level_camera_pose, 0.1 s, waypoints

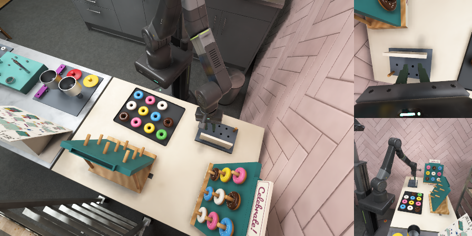R 148 758 292, 18 96 -21, -94 24 26, 26. Base. Camera 888, -1 91 41, 100 1 0
R537690323518596479406524526026 B500500500

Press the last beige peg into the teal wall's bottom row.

R556690325510599490406513532026
